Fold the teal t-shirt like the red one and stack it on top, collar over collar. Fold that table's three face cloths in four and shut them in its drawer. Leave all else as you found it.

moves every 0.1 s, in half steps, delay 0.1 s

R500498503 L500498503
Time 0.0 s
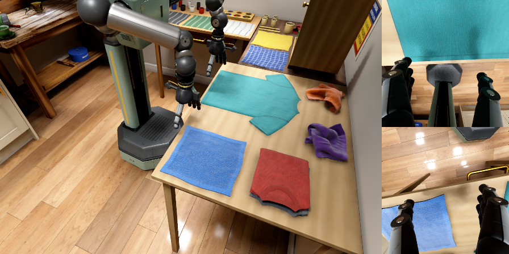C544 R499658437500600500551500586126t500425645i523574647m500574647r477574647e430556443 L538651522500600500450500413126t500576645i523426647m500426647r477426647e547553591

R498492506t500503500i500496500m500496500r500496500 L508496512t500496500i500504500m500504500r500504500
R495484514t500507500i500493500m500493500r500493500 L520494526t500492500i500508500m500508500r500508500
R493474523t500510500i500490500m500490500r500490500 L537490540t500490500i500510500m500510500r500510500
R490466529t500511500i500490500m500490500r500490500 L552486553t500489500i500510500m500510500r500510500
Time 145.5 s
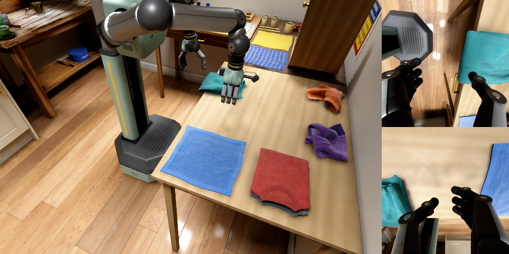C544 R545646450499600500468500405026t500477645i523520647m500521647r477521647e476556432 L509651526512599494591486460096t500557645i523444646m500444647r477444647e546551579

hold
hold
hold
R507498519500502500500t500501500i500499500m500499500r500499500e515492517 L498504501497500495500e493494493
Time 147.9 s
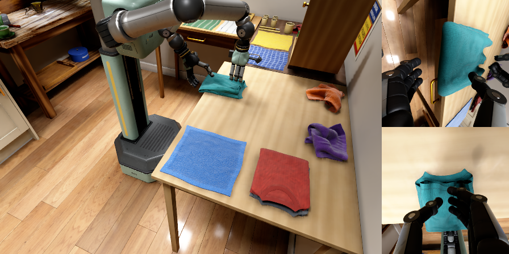C544 R563654501500600500460500408010t500486645i523513647m500513647r477513647e501561465 L523666518560575473569434470096t500557645i523444646m500444647r477444647e522555540

R494524501
R494530501
R495532503
R497532502
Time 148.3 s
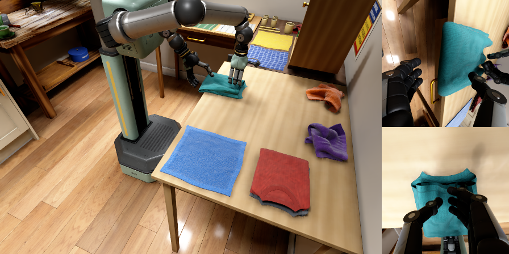C544 R562660502500600500460500408010t500486645i523513647m500513647r477513647e502564464 L523666518560575473569434470096t500557645i523444646m500444647r477444647e522555540

R498526501
R498518501
hold
R498500501
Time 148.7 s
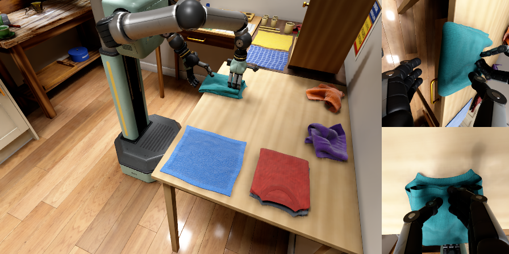C544 R562665502500600500460500408010t500486645i523513647m500513647r477513646e503568464 L523666518560575473569434470096t500557645i523444646m500444647r477444647e522555540

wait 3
R498500501
hold
R498500501
R498500501
hold
hold
Rt500498500i500502500m500502500r500502500
Rt500494500i500505500m500505500r500507500
R498500501t500491500i500509500m500508500r500511500
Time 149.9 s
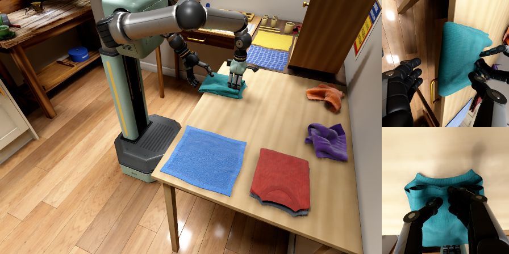C544 R562666502500600500460500408010t500486645i523513646m500513647r477513646e503568464 L523666518560575473569434470096t500557645i523444646m500444647r477444647e522555540

Rt500489500i500511500m500511500r500516500
R498502501t500487500i500512500m500512500r500518500
Rt500484500i500512500m500515500r500520499
Rt500481500i500512500m500514500r500520499
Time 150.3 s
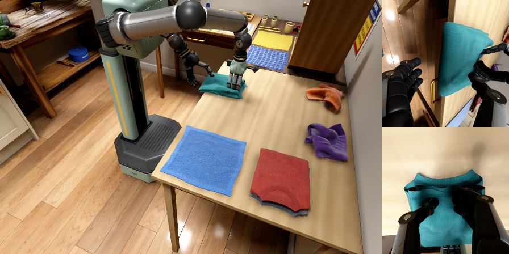C544 R562666502500600500460500408029t500476645i523524646m500523647r477527646e503568464 L523666518560575473569434470096t500557645i523444646m500444647r477444647e522555540

Rt500478499i500512500m500516500r500520498
R498500501t500476498i500512500m500517499r500518498
Rt500476497i500512500m500519499r500517498
Rt500476497i500513500m500520498r500516498
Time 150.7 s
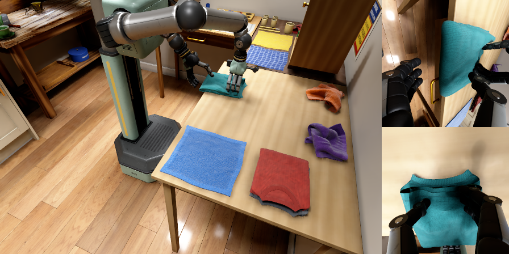C544 R562666502500600500460500408065t500457644i523537647m500540646r477549645e503568464 L523666518560575473569434470096t500557645i523444646m500444647r477444647e522555540

Rt500477497i500513500m500520498r500515499
R498500501t500479497i500515500m500519498r500514499
Rt500480496i500518499m500518498r500508501
Rt500482496i500521498m500505501r500500503
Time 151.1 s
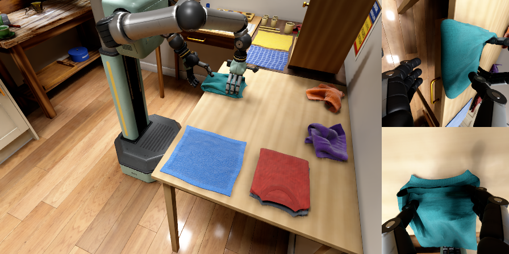C544 R562666502500600500460500408111t500434642i523550647m500563645r477567643e503569464 L523666518560575473569434470096t500557645i523444646m500444647r477444647e522555540

R498500501t500488497i500518497m500497502r500495503
Rt500499501i500513498m500493503r500494503
R498500501t500505503i500508498
R497500502t500509504i500501500m500497501
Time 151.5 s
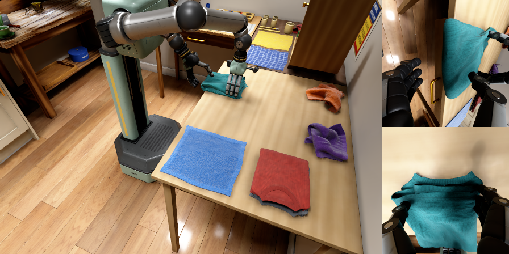C544 R562667502500600500460500408126t500420639i523571645m500567646r477567646e503569464 L523666518560575473569434470096t500557645i523444646m500444647r477444647e522555540

Rt500512505i500495502m500498501r500498501
R498500501t500517505i500490503m500495501r500495501
R498502501t500521505i500487504m500492502r500492502
R498502501t500521504i500488503m500491502r500490502
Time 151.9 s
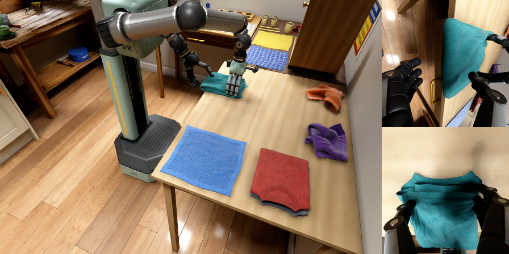C544 R562667502500600500460500408115t500431644i523570646m500564647r477564647e503569464 L523666518560575473569434470096t500557645i523444646m500444647r477444647e522555540

Rt500515502r500493501
Rt500508501i500496501m500497500r500496500
Rt500502500i500499500r500499500
Rt500498499i500500499m500500499r500501499
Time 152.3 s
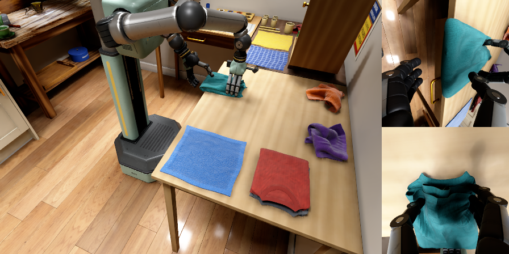C544 R562667502500600500460500408090t500448648i523559649m500556649r477556648e503569464 L523666518560575473569434470096t500557645i523444646m500444647r477444647e522555540

Rt500497498
R498500501t500496498m500500499r500500499
Ri500499499
Rt500497499r500499499
hold
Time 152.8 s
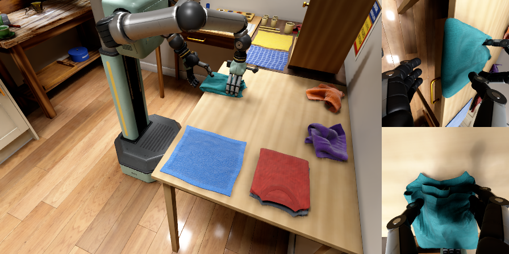C544 R562667502500600500460500408094t500445646i523559647m500556647r477556647e503569464 L523666518560575473569434470096t500557645i523444646m500444647r477444647e522555540

R498500501
hold
Rt500499500
hold
R498500501
hold
Rt500499500
hold
Rt500499499
R498502501
hold
R498500501
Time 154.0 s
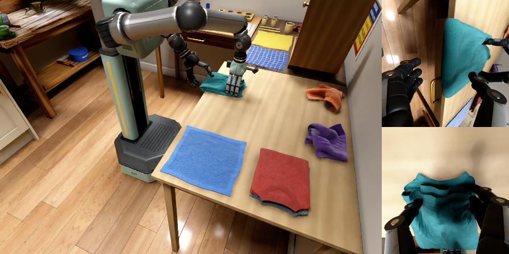C544 R562667502500600500460500408096t500443645i523559647m500556647r477556647e503569464 L523666518560575473569434470096t500557645i523444646m500444647r477444647e522555540

hold
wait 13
R499486503
R498472501
R497456499
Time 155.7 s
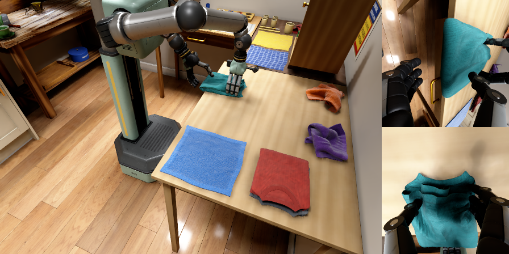C544 R562666502500600500460500408096t500442645i523559647m500556647r477556647e503569464 L523666518560575473569434470096t500557645i523444646m500444647r477444647e522555540

R496446493
R493448481t500496500i500501499m500504499r500504500
R490456469t500492500i500505499m500508499r500508500
R490468469i500505500
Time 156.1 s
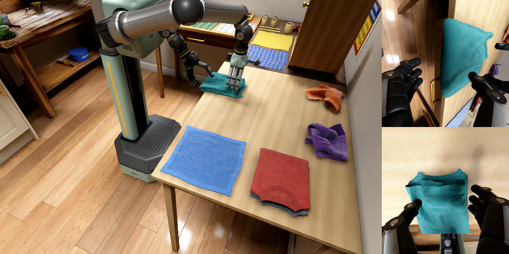C544 R561655499500600500460500408099t500441645i523559647m500558647r477558647e500563462 L523666518560575473569434470096t500557645i523444646m500444647r477444647e522555540

R492480479m500505500
R494490490
hold
hold
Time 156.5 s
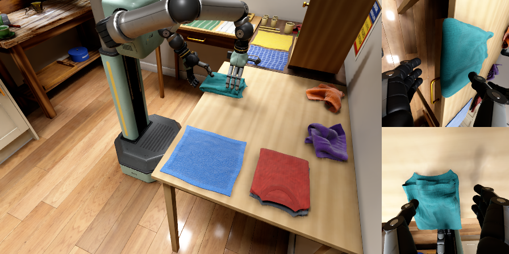C544 R560652494500600500460500408112t500435645i523564647m500564647r477563647e497560459 L523666518560575473569434470096t500557645i523444646m500444647r477444647e522555540

R499498503
R497498499 L499500503
R492494491 L504504502e505498504
R487490480 L508510502e501496502
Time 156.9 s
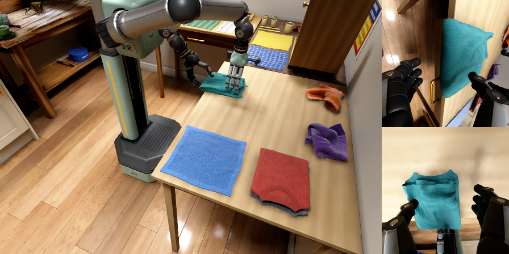C544 R560652494500600500460500408113t500434645i523564647m500564647r477563647e497560459 L523666518560575473569434470096t500557645i523444646m500444647r477444647e522555540

R478488469 L513512499e502494503
R470488460 L518512496e507494507
R466486457 L523508495e517498516
R466486457 L526504496e525500522
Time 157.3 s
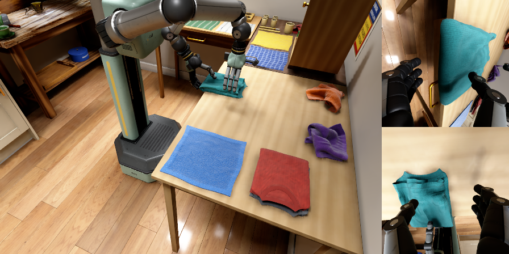C544 R555649486500600500460500408113t500434645i523564647m500564647r477563647e493558452 L527669518560575473569434470096t500557645i523444646m500444647r477444647e521555540

R467486459e468480471 L531502493e531500528
R467488459e466472476 L534502491e533500531
R467488459e465478474 L532502492e530500529
R467488459 L525500491
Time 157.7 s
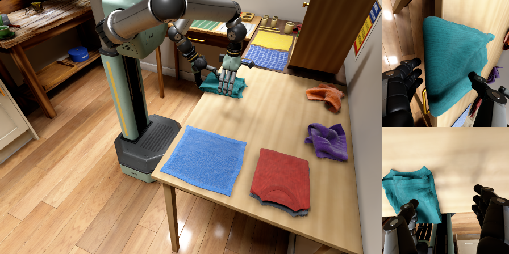C544 R548647477500600500460500408113t500434645i523564647m500564647r477563647e485553445 L534670516560575474569434470096t500557645i523444646m500444647r477444647e527554545

R465488458 L513496494
R465488458 L504494500
R464488461 L498490501
R464488461 L498488501
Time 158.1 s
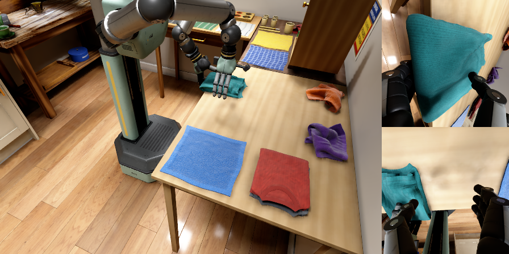C544 R541645468500600500460500408113t500434645i523564647m500564647r477563647e477551437 L537670514560575474569434470096t500557645i523444646m500444647r477444647e529554548

R462490462 L499486503
R462492465 L499484503
R461490463 L499486503
R461490463 L498488501
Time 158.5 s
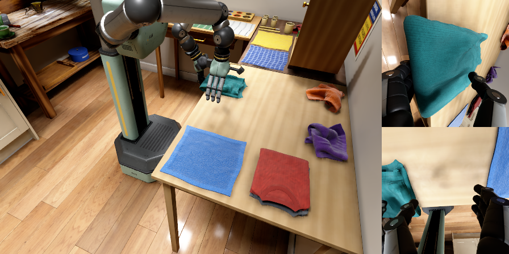C544 R533643459500600500460500408113t500434645i523564647m500564647r477563647e468551430 L537667514560575473569434470096t500557645i523444646m500444647r477444647e529552550

R462490465 L498490501
R460490466 L499490503
R457492465 L499490503
R459492464e458498481 L499490503
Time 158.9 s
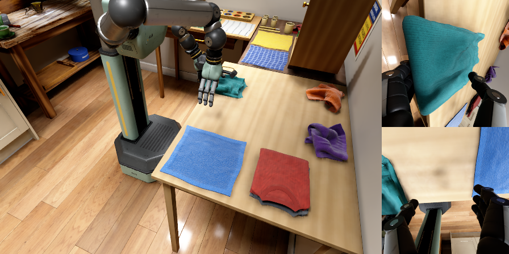C544 R524641451500600500460500408113t500434645i523564647m500564647r477564647e458551425 L537665515560575474569434470096t500557645i523444646m500444647r477444647e529550551

R460492466 L499492503
R461490468 L498492504
R470492474
R479494482 L498496501
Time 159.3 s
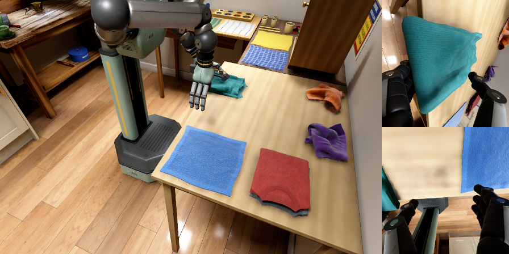C544 R516640443500600500460500408113t500434645i523564647m500564647r477564647e448551420 L537663515560575473569434470096t500557645i523444646m500444647r477444647e529549552

R489496493
L499498503
hold
hold
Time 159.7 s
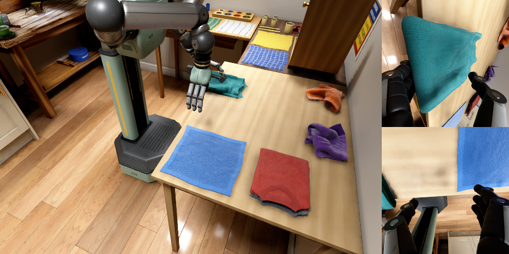C544 R514639441500600500460500408113t500434645i523564647m500564647r477564647e445552419 L537663514560575474569434470096t500557645i523444646m500444647r477444647e529548552

L498500504t500496500i500502500m500502500r500501500
L496502505t500493500i500505500m500505500r500505500
L493502504i500506500
L493502504t500497500i500506500m500505500r500505500
L496502505i500506500m500505500r500505500
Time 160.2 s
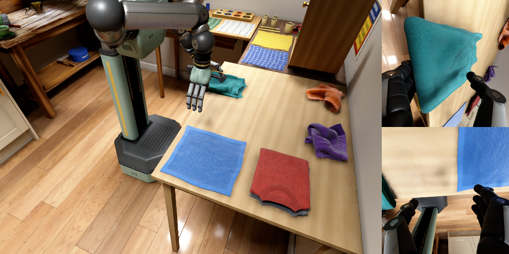C544 R514639441500600500460500408113t500434645i523564647m500564647r477564647e445552419 L536663515560575473569434470087t500552645i523448646m500447647r477448647e529549552

L496502505t500499500i500506500m500505500r500505500
L495502503t500498500i500506500m500505500r500505500
L493502504t500497500i500505500m500505500r500505500
L493502504t500496500i500505500m500505500r500505500
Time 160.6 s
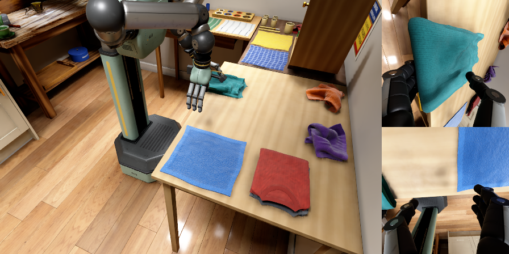C544 R514639441500600500460500408113t500434645i523564647m500564647r477564647e445552419 L535664515560575474569434470081t500551645i523454646m500453647r477453647e528549551

L495502503t500496500i500505500m500505500r500505500
L495502503t500496500i500505500m500505500r500505500
L496502505t500496500i500505500m500505500r500505500
L496502505t500496500i500505500m500505500r500505500
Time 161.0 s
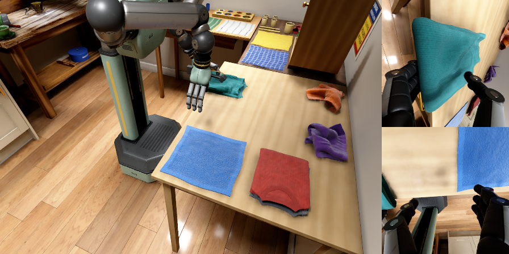C544 R514639441500600500460500408113t500434645i523564647m500564647r477564647e445552419 L535665515560575474569434470073t500548645i523459646m500458647r477458647e528550549

L495502503t500495500i500505500m500505500r500505500
L495502503t500495500i500505500m500505500r500505500
L493502504t500495500i500505500m500505500r500505500
L493502504t500495500i500505500m500505500r500505500
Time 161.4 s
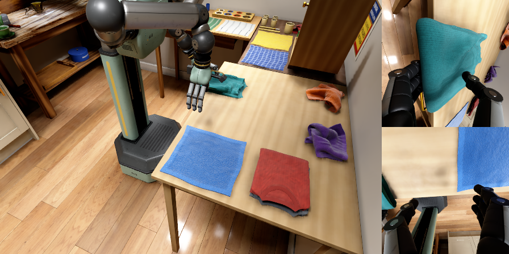C544 R514639441500600500460500408113t500434645i523564647m500564647r477564647e445552419 L534666516560575474569434470062t500543645i523465646m500464647r477464647e527551548

L495502503t500495500i500505500m500505500r500505500
L496502505t500495500i500505500m500505500r500505500
L496502505t500495500i500505500m500505500r500505500
L495502503t500495500i500505500m500505500r500505500
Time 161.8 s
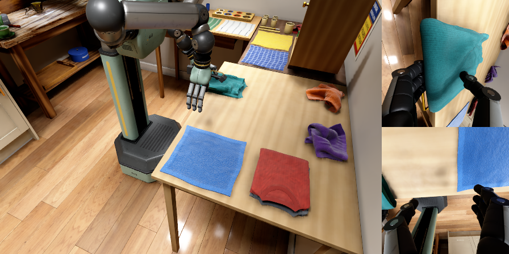C544 R514639441500600500460500408113t500434645i523564647m500564647r477564647e445552419 L533666516560575474569434470052t500539645i523470646m500469647r477469647e527551547

L495502503t500495500i500505500m500505500r500505500
L493502504t500495500i500505500m500505500r500505500
L494502506t500495500i500505500m500505500r500505500
L496502505t500495500i500505500m500505500r500505500
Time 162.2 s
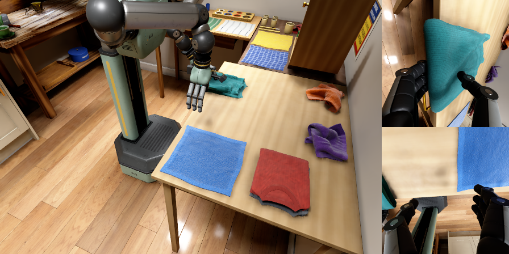C544 R514639441500600500460500408113t500434645i523564647m500564647r477564647e445552419 L532667517560575474569434470040t500533645i523476646m500475647r477475647e526552546

L495502503t500495500i500505500m500505500r500505500
L493502504t500495500i500505500m500505500r500505500
L493502504t500495500i500505500m500505500r500505500
L495502503t500495500i500505500m500505500r500505500
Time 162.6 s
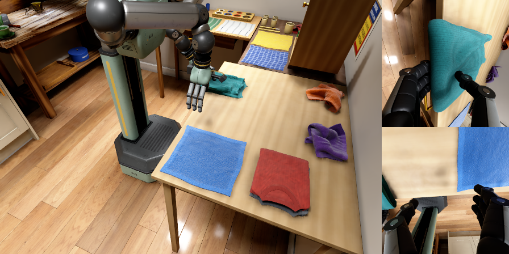C544 R514639441500600500460500408113t500434645i523564647m500564647r477564647e445552419 L531668517560575473569434470029t500528645i523482647m500480647r477480647e525553545

L496502505t500495500i500505500m500505500r500506500
L496502505t500495500i500505500m500505500r500506500
L493502504t500495500i500505500m500505500r500506500
L493502504t500495500i500505500m500505500r500506500
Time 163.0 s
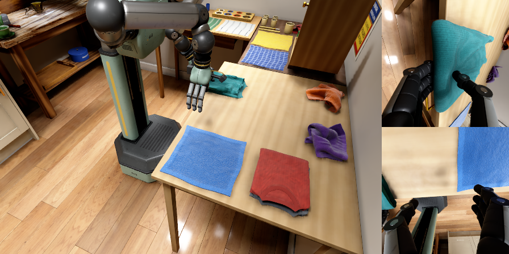C544 R514639441500600500460500408113t500434645i523564647m500564647r477564647e445552419 L530669517560575473569434470019t500523645i523487647m500486647r477486647e525553544

L494502506t500495500i500505500m500505500r500506500
L496502505t500494500i500506500m500506500r500506500
L495502503t500494500i500506500m500506500r500506500
Lt500494499i500506499m500506499r500506499
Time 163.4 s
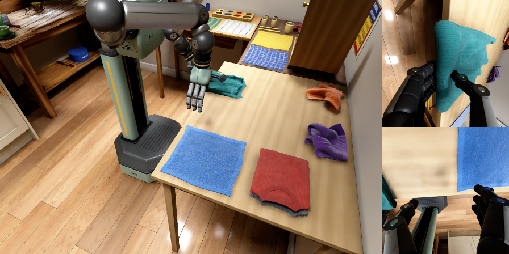C544 R514639441500600500460500408113t500434645i523564647m500564647r477564647e445552419 L529669518560575473569434470010t500519645i523492647m500491647r477493647e524554542

Lt500498499i500506499m500507499r500506499
Lt500495498i500502499m500503499r500503499
Lt500489496i500504498m500505497r500504498
Lt500484494i500505497m500507496r500506497
Lt500483493i500506497m500508496r500506497
hold
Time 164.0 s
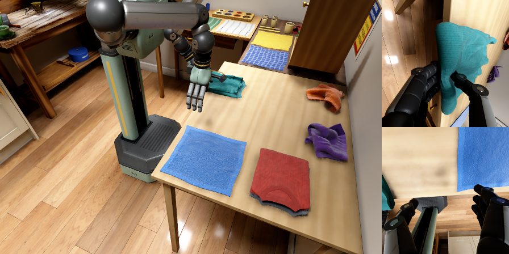C544 R514639441500600500460500408113t500434645i523564647m500564647r477564647e445552419 L529669518560575473569434470005t500517646i523499646m500494647r477500646e523554542

hold
Lt500485494
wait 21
L499486503501500502500
L501470502502500503500
L506454499502500503500e517456551
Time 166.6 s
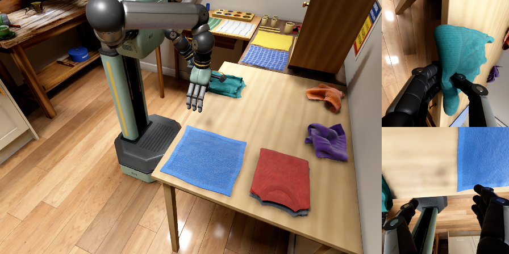C544 R514639441500600500460500408113t500434645i523564647m500564647r477564647e445552419 L529668518560575474569434470004t500516645i523500645m500494647r477500645e524553543

L511442498500500504500e518448564
R499498503 L512438497501500506500e519448573
L512438497503500505500e519456573
L515438493504500507500e521464579
